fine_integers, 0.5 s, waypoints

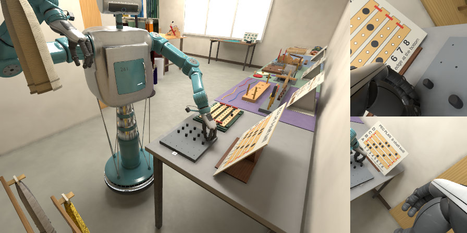R 356 -330 432, 0 0 -100, 95 30 0, 33, tips 15 23 124, 24 71 125, 6 70 125. L 631 143 18, 0 -1 -100, -99 16 -1, 9, tips 15 -34 125, 24 -58 126, 7 -59 125. Base. Camera 1042 -541 595, -60 62 -50, 70 71 4
35633,-32990,43248,18623,25294,27,3281,1474,2275,12445,2382,7067,12510,612,7047,12518,63111,14285,1790,20357,-23914,118,942,1495,-3400,12492,2409,-5793,12575,681,-5891,12547,0,0,0

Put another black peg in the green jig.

35635,-32988,43248,18625,25277,34,3270,1483,2254,12446,2384,7062,12512,614,7042,12521,63133,14366,4144,20356,-23913,117,0,1669,-4730,12170,2283,-5445,12347,617,-5200,12339,14,26,-1
